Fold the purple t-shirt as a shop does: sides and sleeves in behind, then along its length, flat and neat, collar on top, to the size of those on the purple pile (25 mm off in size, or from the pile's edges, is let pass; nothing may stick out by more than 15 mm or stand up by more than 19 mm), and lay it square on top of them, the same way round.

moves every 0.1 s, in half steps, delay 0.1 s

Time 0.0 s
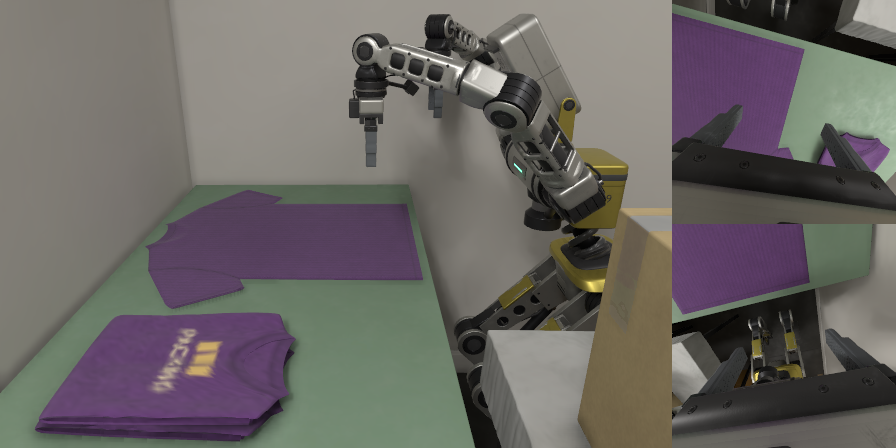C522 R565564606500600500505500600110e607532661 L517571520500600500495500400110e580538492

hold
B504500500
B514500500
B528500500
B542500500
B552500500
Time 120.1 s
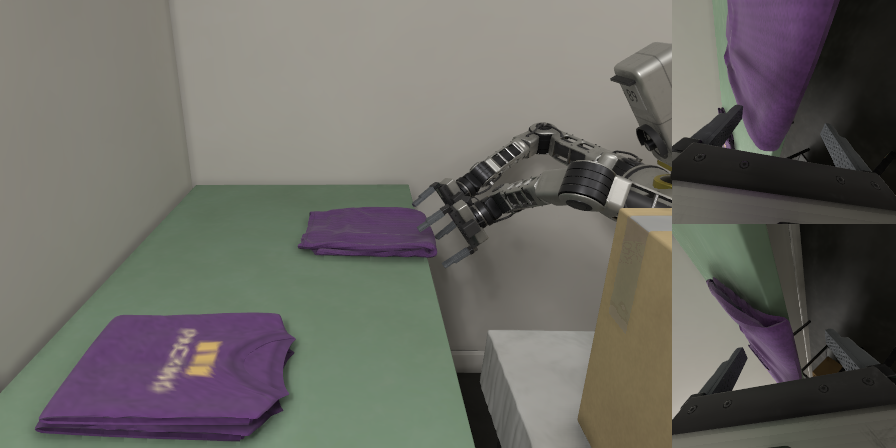C522 R559639593422552465556583496109e658594654 L556639550417556490556583496110e619580492

R475514501 L476514503
R477512500 L478512502
R483516503 L484516500
R489520502 L489520502500502500500
R496520500 L496520500
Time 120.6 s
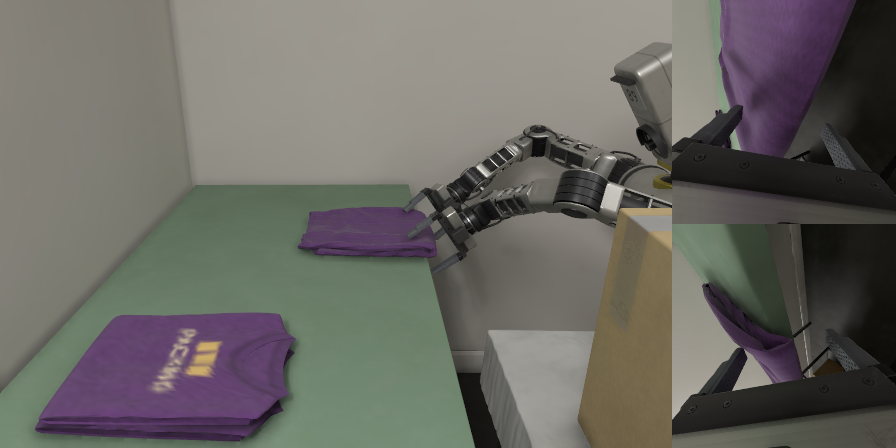C522 R553643593422552465556582496109e654596651 L550643550417556490556583496110e618584494

R500516500 L500516500
L502508499
hold
hold
hold
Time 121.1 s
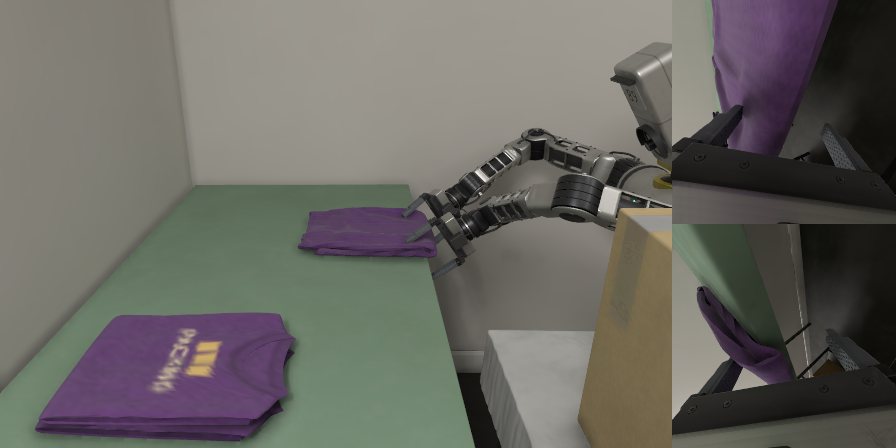C522 R553646593422552465556583496109e654598651 L550646550417556491556583496110e618586494

hold
hold
hold
R497500499 L497500499
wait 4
R500504500 L500502500
R502506499 L501504502
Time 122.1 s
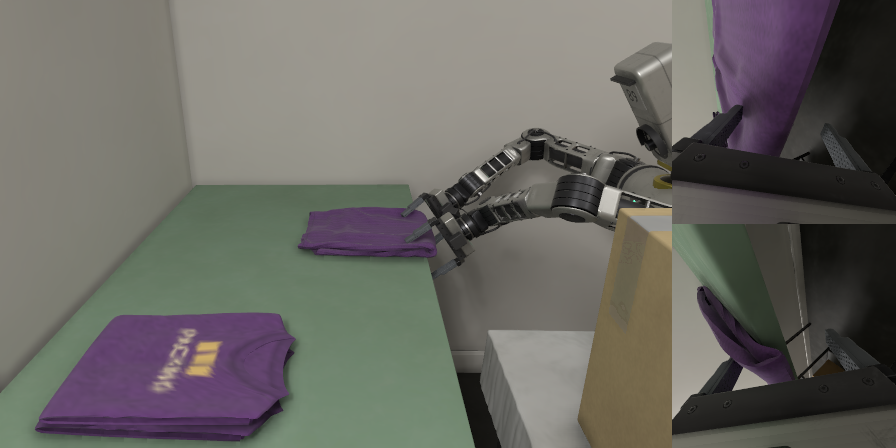C522 R553646593422552465556582496109e653598651 L550646550417556491556583496110e618586494

R504504500 L505504501
R509502499 L509502499
R512500500 L511500498
R512500500 L511500498
R513500499 L512500500
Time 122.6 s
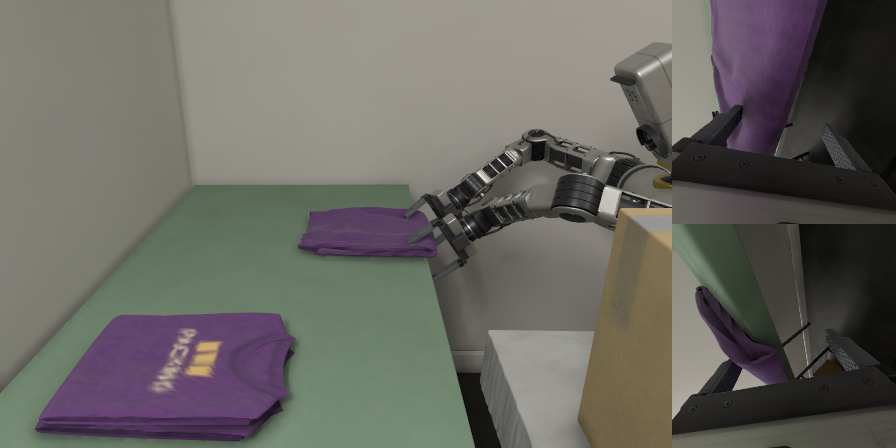C522 R555646593422552465556583496110e654599652 L552647550417556491556583496110e618585493

R513502499 L512500500
R512500500 L512500500
R509500499 L511500498
R506500499 L507500500
hold
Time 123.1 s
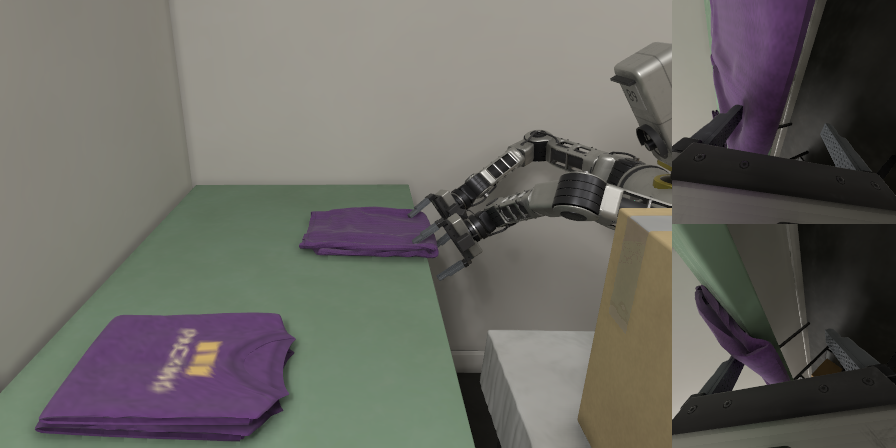C522 R558646593422552465556583496110e657600654 L555647550417555491556583496110e618584493

hold
hold
R500504500 L500504500
R500506500 L502506499
R504506500 L504506500
R509504499 L509504499
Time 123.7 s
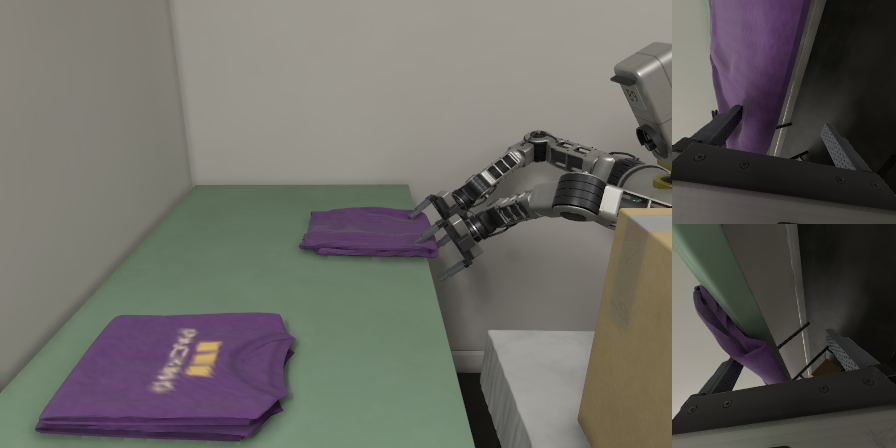C522 R558647593422551465556583496110e657600654 L555648550417555491556583496110e618585493

R510502501 L511502498
R510502501 L511500498
R512502500 L512502500
R512502497e507496503 L512502500e504492502
hold
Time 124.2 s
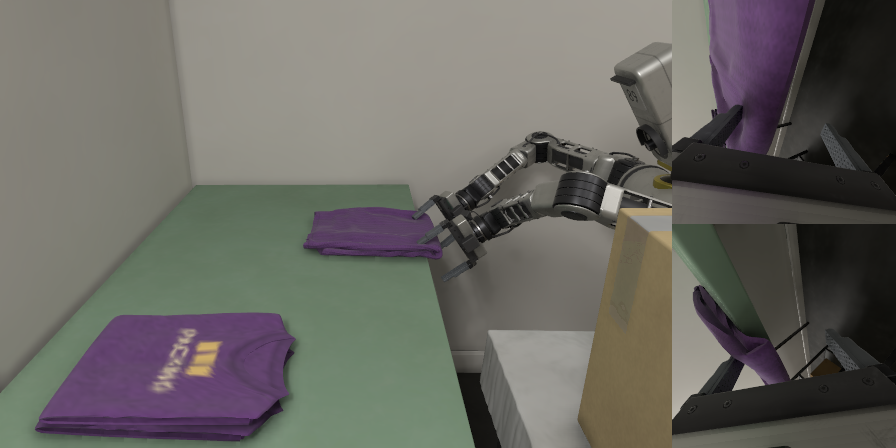C522 R561647593422551465556583496110e659601655 L558648550417555491556583496110e618584492

R503500501
L500500500
hold
hold
hold
R499490498 L499490498
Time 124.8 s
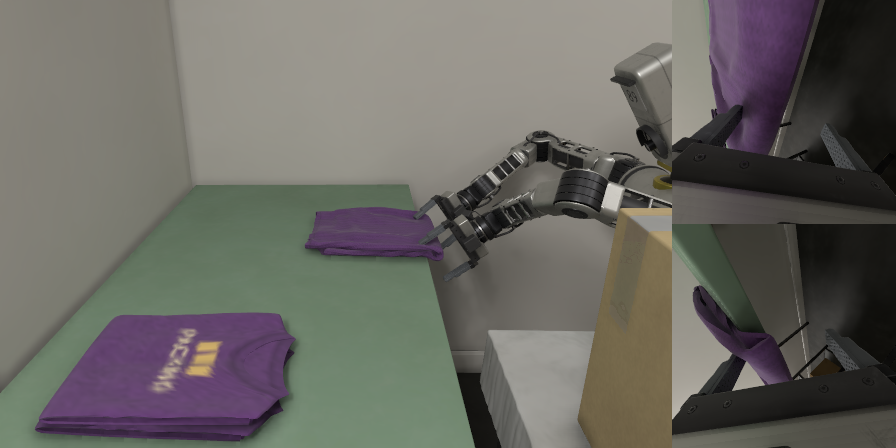C522 R561647593422551465556583496110e659600655 L558648550417555491556583496110e618583493

R496480498 L496478498
R489478497 L487476498
R480482498 L478482499
R472488496 L473488498
R470492497500500500491 L471490499500500500491
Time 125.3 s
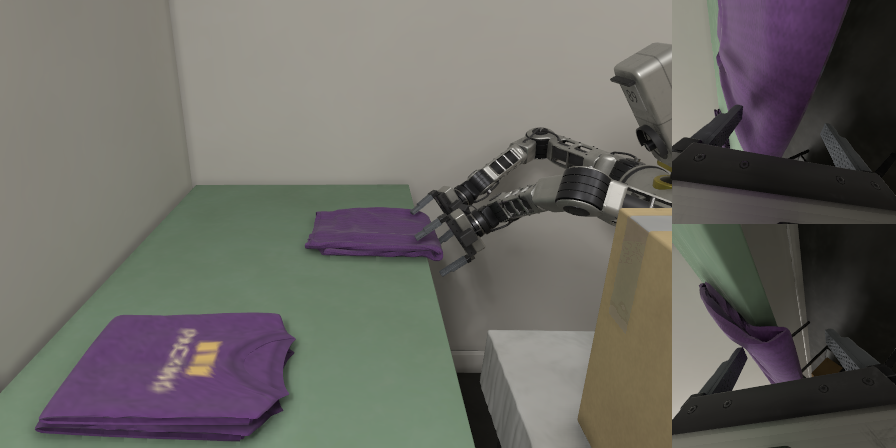C522 R558643592422552465556582496109e658598654 L555643549417556491556583496110e619582492

R476492498 L478492499
R486490499500500500482 L487492501500500500489
R491490501 L491492501
R492492502500500500473 L494494501500500500491
R496494500 L496494500
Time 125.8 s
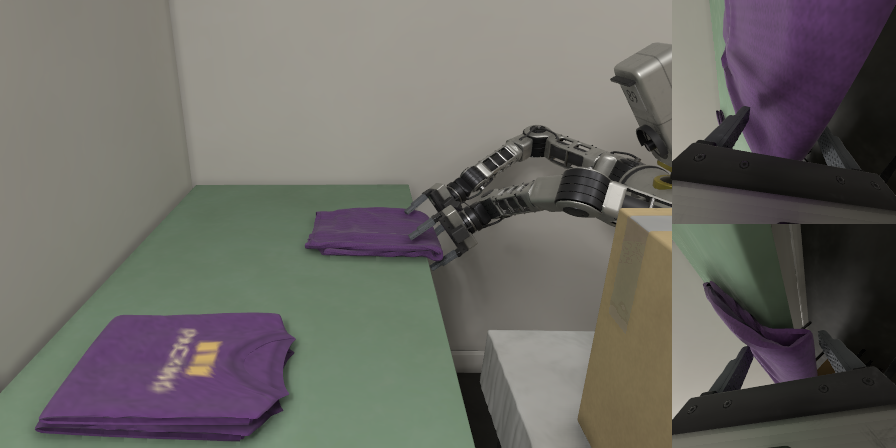C522 R553641592422552465557582496082e654595651 L550641549418556491556583496083e619582492

R499494498500500500492 L498494501500500500492
R502496499 L502494499
R503496501500500500490 L502496499500500500491
R503496501 L502496499
R504496500500500500490 L504496500500500500491
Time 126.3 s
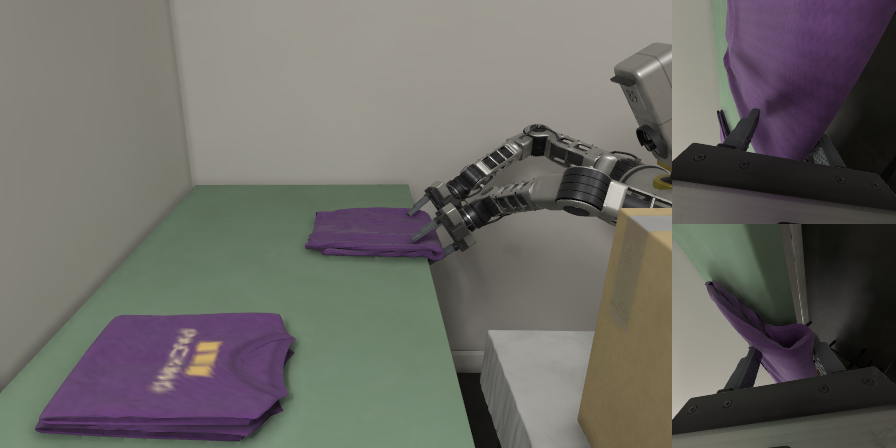C522 R553639592422552465557582496064e654594651 L550640549418556491556583496066e619581492

R506496499500500500491 L504496500
R505496501500500500490 L504496500500500500490
R505498501500500500490 L506496499
R504498500500500500490 L506498499500500500490
R506498499500500500490 L504498500
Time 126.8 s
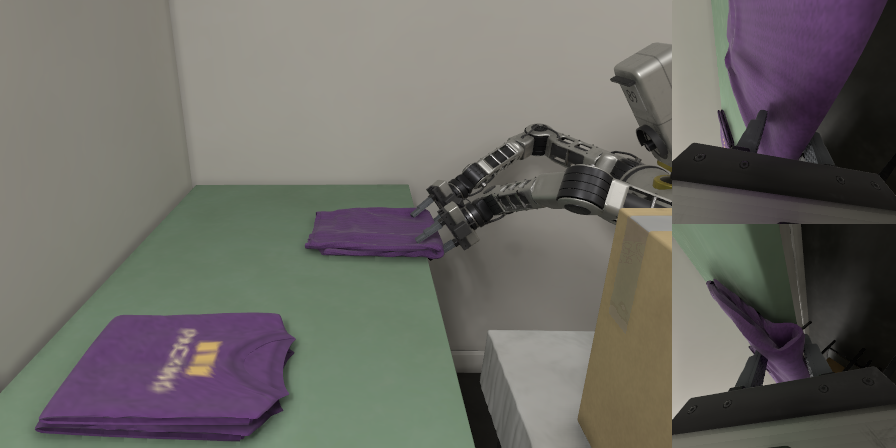C522 R555639592422552465557582496046e655594652 L552639549418556491556582496037e619580491

R506498499500500500490 L504498500500500500490
R506498499500500500492 L507498500500500500490
R504498500500500500490 L507498500500500500492
R505500501500500500490 L507500500
R507500500500500500490 L506502499500500500490
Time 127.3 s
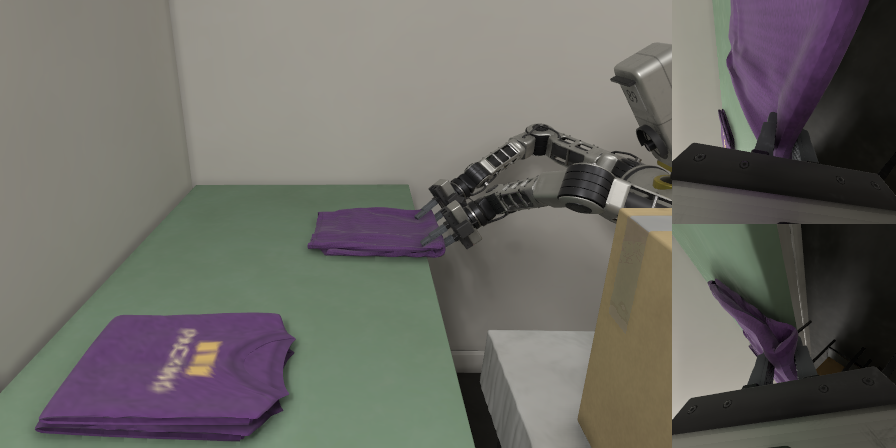C522 R556638592422551465556583496019e657594653 L554638549417556491556583496020e619579491

R507504500500500500490 L504502500500500500490
R504506500500500500492 L504504500499500498494
R504508500501500497493 L504504500499500498494
R503508501501500497493 L503504501501500497494
R503510501501500497494 L503508501501500497495
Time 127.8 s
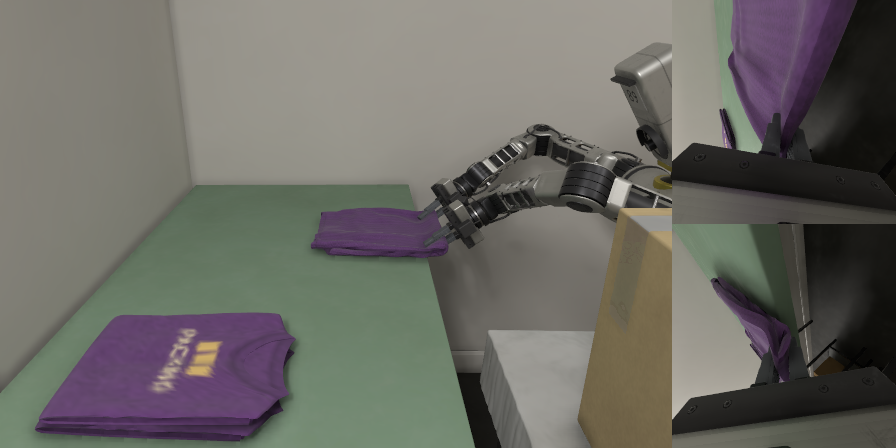C522 R557637592421551465555583496012e657595653 L554637549417555491556583496010e619579491

R501510502500500496494 L500508500501500497495
R501510502500500496494 L500508500499500498495
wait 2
L503508501501500497500
hold
L500508500
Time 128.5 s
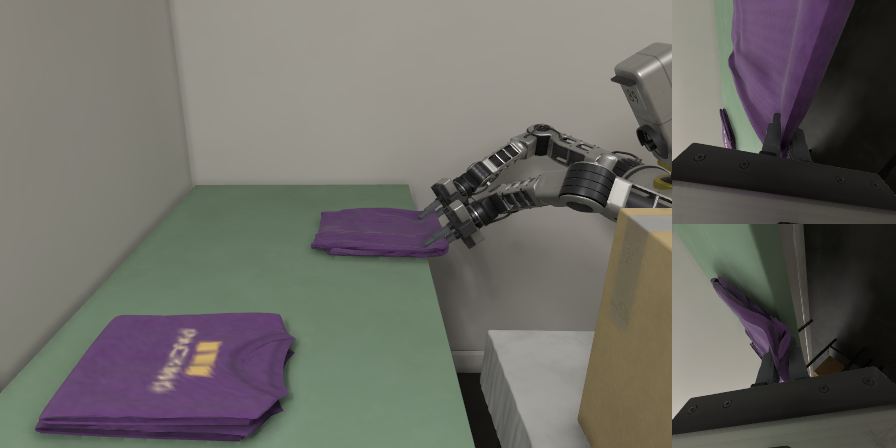C522 R557637592421550464555583496012e658595653 L555637549417555491555583496009e619579491

L500508500
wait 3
R500502500e498488497 L500498500
R500490500e501482497 L498488501
R498482501e500482496 L498478501
R497476502e500482496 L496472500
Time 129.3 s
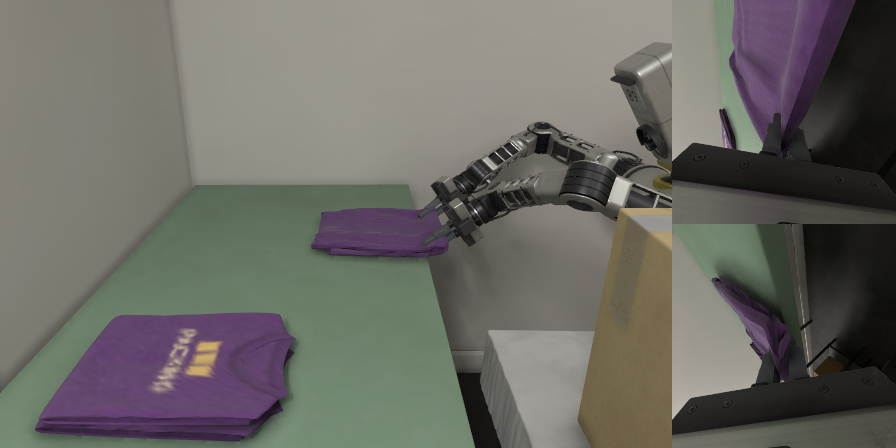C522 R557635592422551464556583496011e658593653 L554636549418556491556582496009e620578490

R496470500 L496468500
R497468499 L496468500
R496466500 L497468499
R496464500 L496466500
R496462500 L496464500
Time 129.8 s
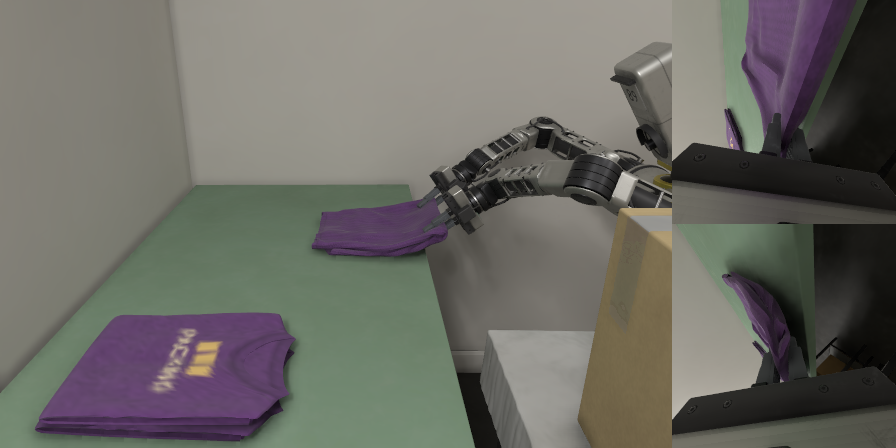C522 R556626592422552464557582496011e658588652 L553626549418556491556582496009e621574489

R496464500 L495462499
R496462500 L495460499
R495460499 L495462499
R495460499 L495462499
R493460500 L495458499
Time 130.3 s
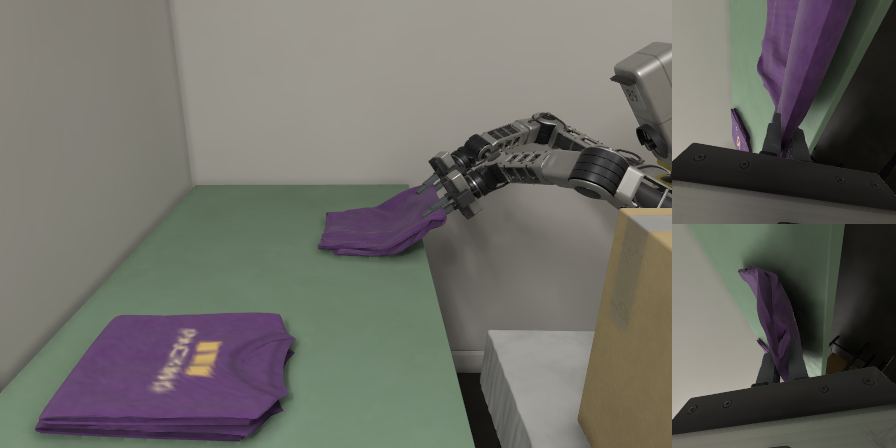C522 R555617592422552464557582496011e658586651 L552617549418556491557582496009e623571488

R493458500501502502500e499480491 L495458499
R493456500e499480491 L492458498501500502500
R493458497e498486492 L492456498
R493456497e498486492 L495456499499500503500
R493456497499500503500e498486492 L495458496
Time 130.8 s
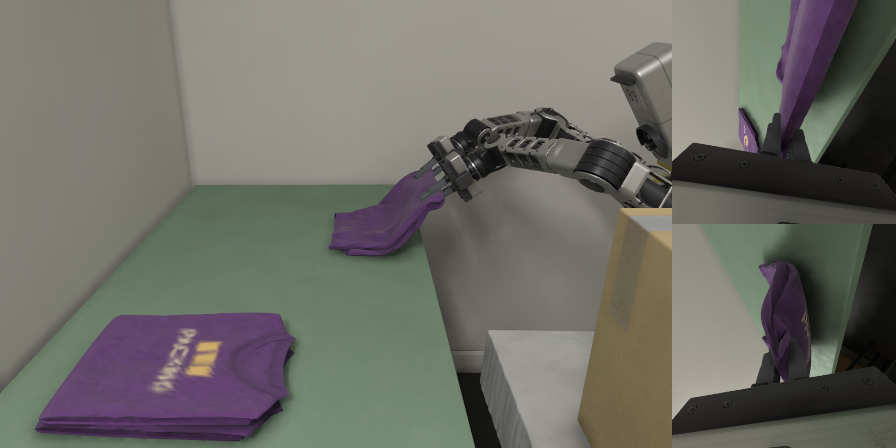C522 R553606591422551465556583496011e657581649 L550605549417555491556583496009e625568488

R493456497e498486492 L495456496
R496458498e496486490 L495456496
R498456497e496486490 L495458496501500502500
R498456497501500502500e496486490 L497458495
R497456495e498486489 L499456494
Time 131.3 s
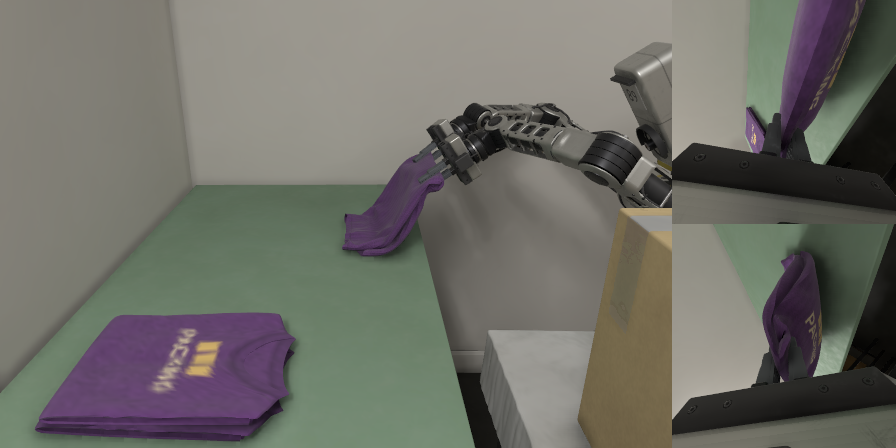C522 R552594590421550465555583496011e657578647 L549594548417555491555583496009e627565488

R500458496e498486489 L500458496499500503500
R500458493e498486489 L500458496
R500458493499500503500e498484489 L500458493
R500460493 L499460491
R499462491 L499460491
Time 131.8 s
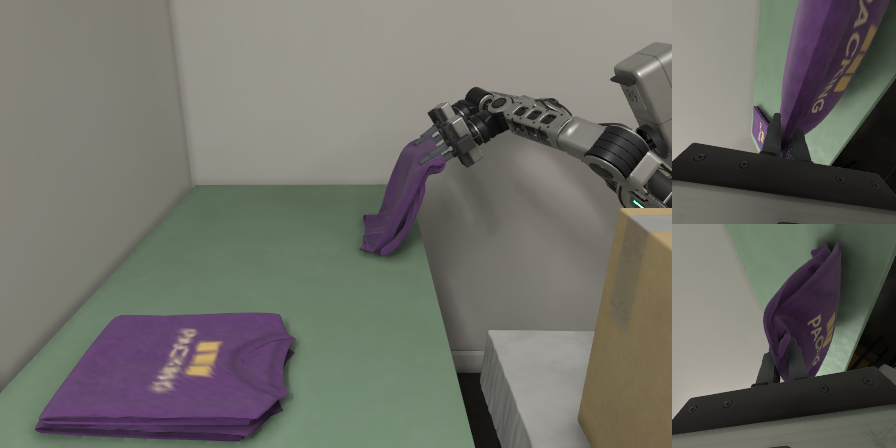C522 R552582589420549465554584496011e656574644 L549583546416554491554584496009e629562488

R499462491 L499460491
R499462491501500502500 L498462489499500503500
R498462489 L499464491
R498464489 L500464488
R499466491 L501466490501500502500
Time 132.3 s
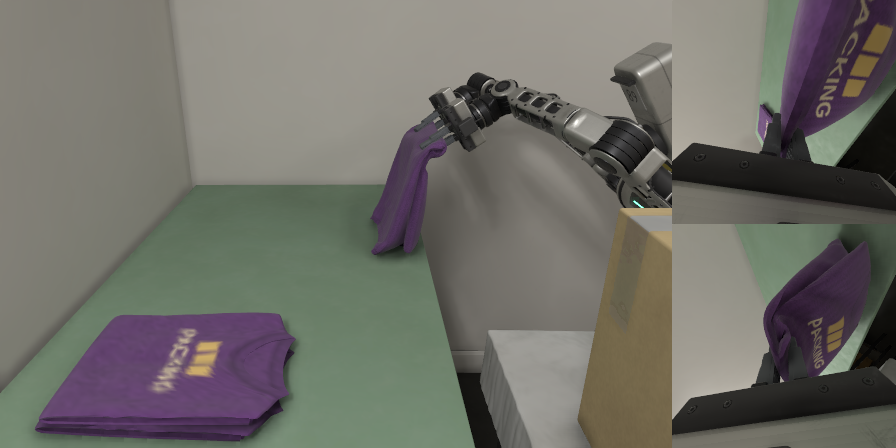C522 R551572586420549465553584496011e654570640 L548572543416553491553584496009e631559488

R499468491501500502500 L498468489
R501468490499500503500 L498470489
R501470490 L501470490
R499472491 L501472490
R499476491501500502500 L499474491499498503500
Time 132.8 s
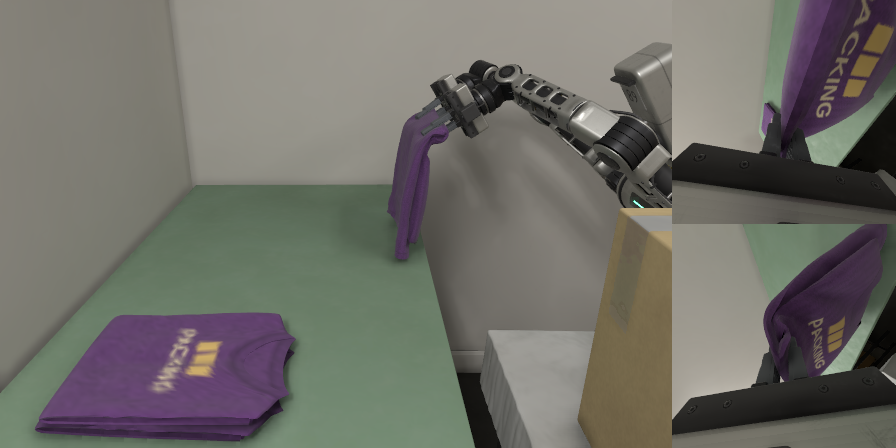C522 R551564583420548465553585496011e653567636 L548564541415553491553585496009e633557488

R499478494 L498478492
R500486496 L500486496
hold
hold
hold
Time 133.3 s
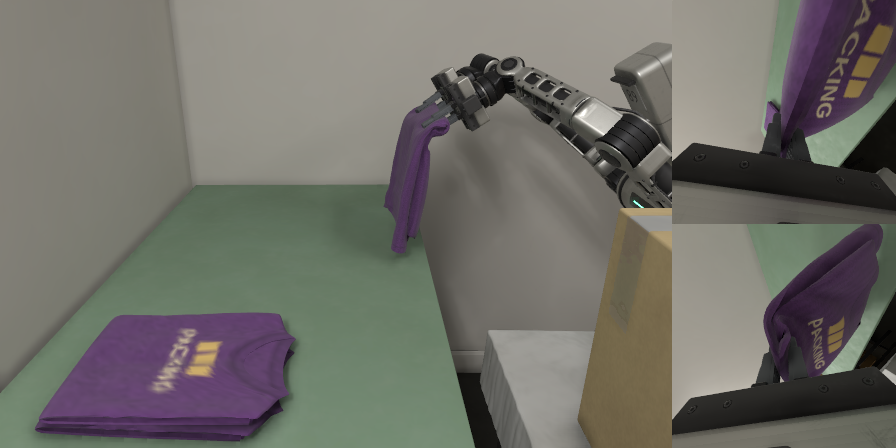C522 R551560582420548465552585496011e652565634 L548560539415552491552585496009e634556489

hold
hold
hold
hold
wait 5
R505494490 L504494491500502500500
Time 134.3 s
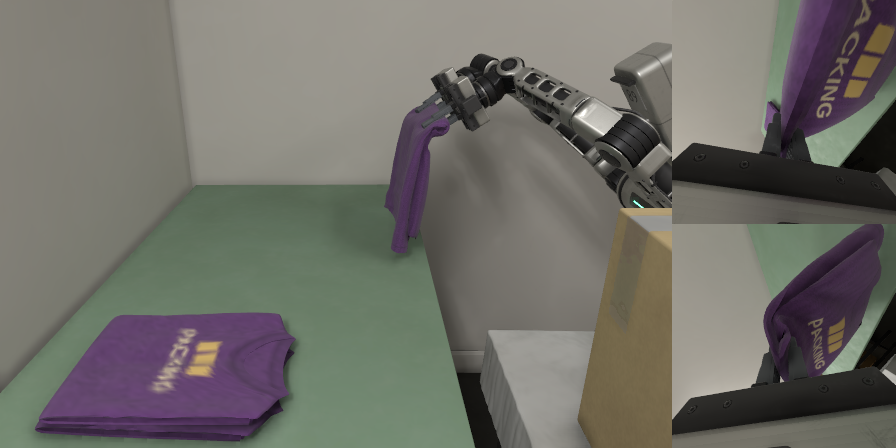C522 R551560582419548465552585496011e652565634 L548560539415552490552585496009e634556489

R513490478499502498500 L506488480500504500500
R516486469 L508484471500504500500
R516486469498504501500 L508486471499504498500
R517488471497504499500 L510488470499504498500
R518486468e508480486 L512488469
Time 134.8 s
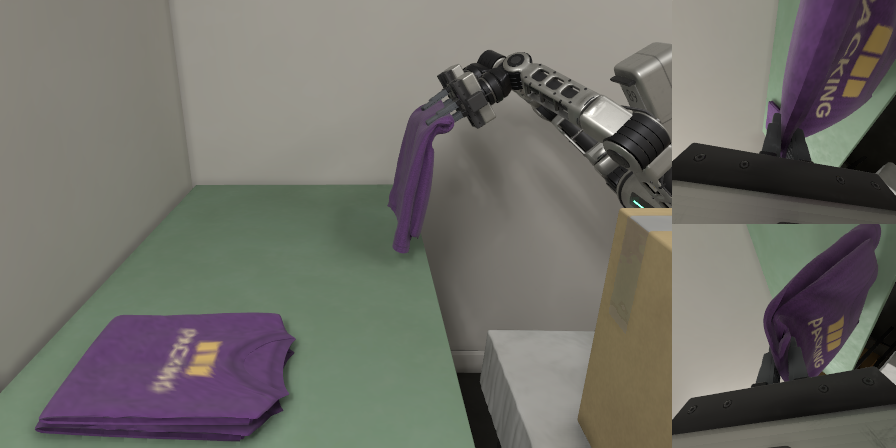C522 R554558576419548466552585494011e653562632 L550557533415552493553585494009e635555483

R517486466499502498500e508478483 L511488468499504498500
R519488465497502499500 L511488468499504498500
R521490466497502499500 L512488467499504498500
R521488466497504499500 L512488467499504498500
R522488463 L511488465499504498500
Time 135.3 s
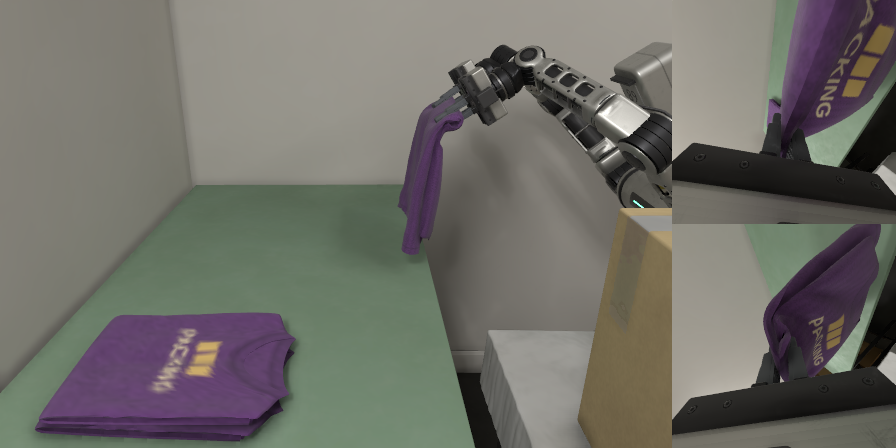C522 R560554567419548467553584491011e655557628 L553554525415553496553584491009e636553473

R522490463499502498500 L511488465499504498500
R522490463497502499500 L514490466497504499500e516494465
R522490463497504499500 L516490465497504499500e518496463
R524490462497504499500 L514492466499504498500e514500466
R524492462 L513492464499504498500
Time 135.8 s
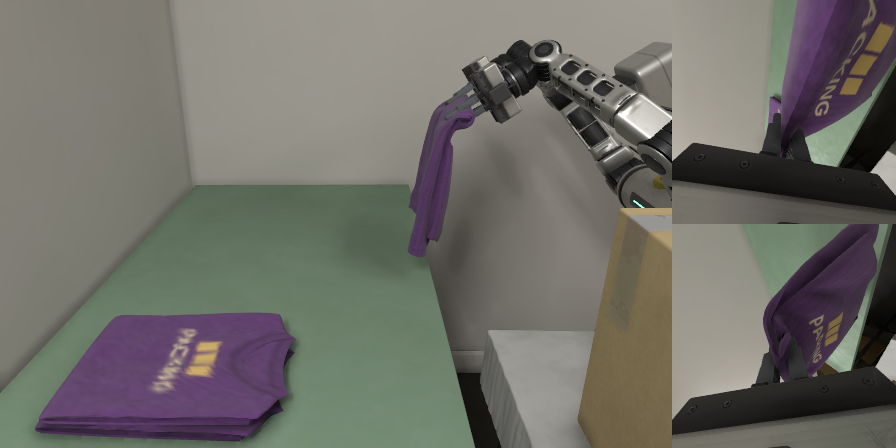C522 R566551555418548469554583487011e657552622 L557551514416554499554583488009e640553462

R523492465497502499500 L514492466499504498500
R523492465497504499500 L516494465499506498500
R523494465 L515494467
R523494465499502498500 L515494467499504498500
R522496468496502498500 L514496470497504499500
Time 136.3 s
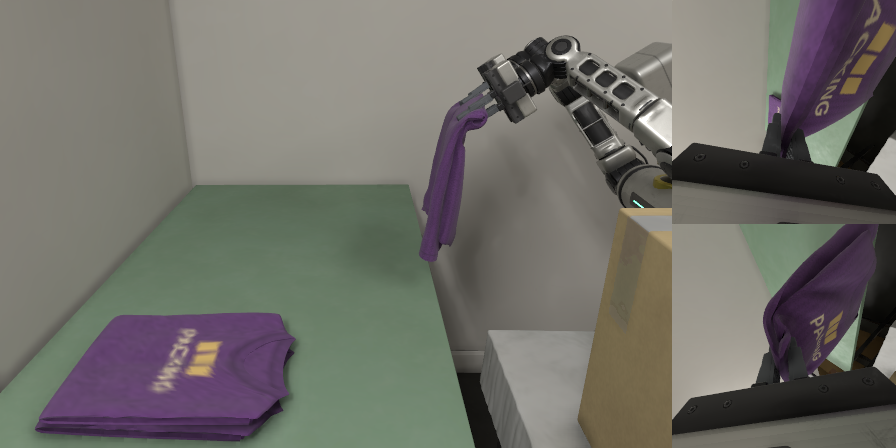C522 R572550547418548470554583485011e658549617 L560550506417555502555583485009e643554454

R522496468497504499500 L513496468497504499500
R523496469 L513498468499504498500
R522498470497502499500 L514498470
R520498471497502499500 L514498473499504498500
R518498475499502498500e514486480 L511498477
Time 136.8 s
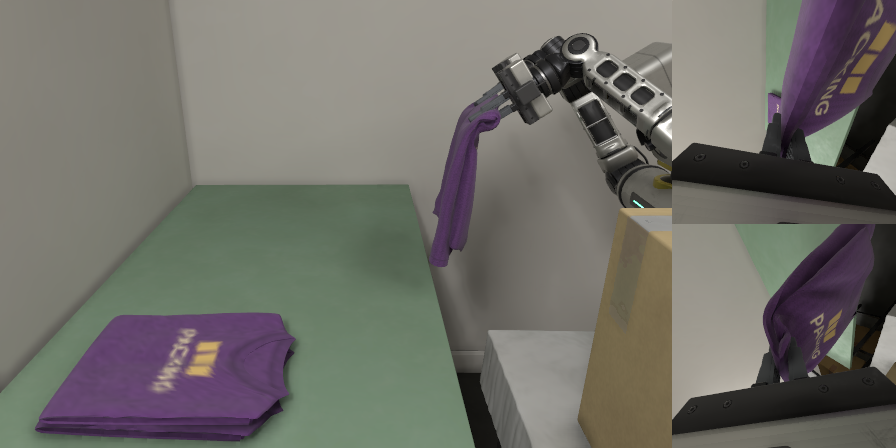C522 R577549538418549471555582482011e660546612 L564549498417556504555582482009e646556446

R512498485e511490487 L507498484
hold
hold
hold
hold
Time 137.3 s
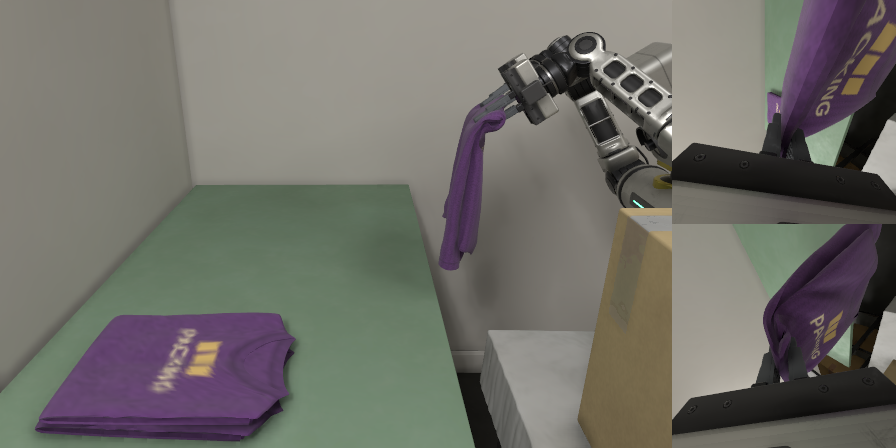C522 R579549536418549471555581482011e661544609 L565549495418557505555581481009e647556444

L500500500
hold
hold
hold
hold
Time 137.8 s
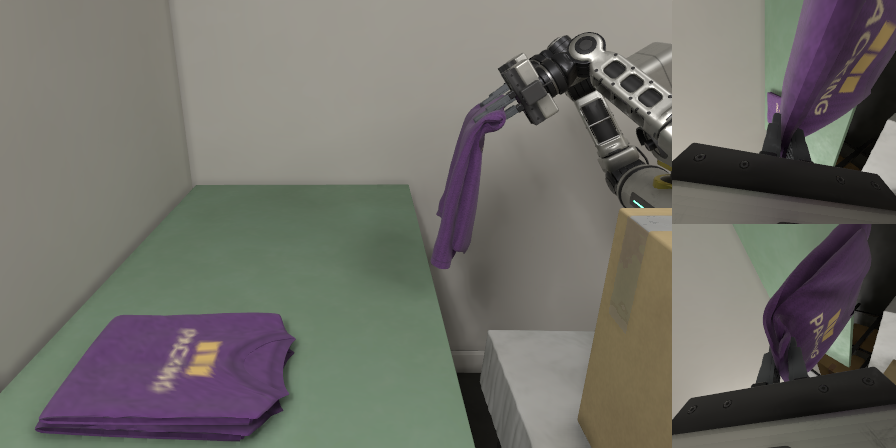C522 R579549536418549471555581482011e661544610 L566549495418557505555581482009e647556444

hold
hold
hold
hold
hold
